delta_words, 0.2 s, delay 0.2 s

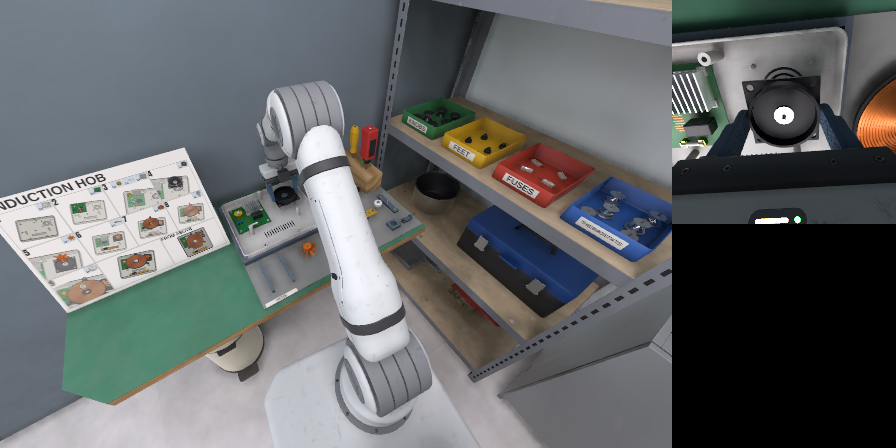R -179 592 669, 1 100 -2, 85 0 53, 75. Base. Camera 648, 0 75 66, 100 0 0

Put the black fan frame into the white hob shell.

R down 9 away 1 tipaway 0 close 11 B500500500
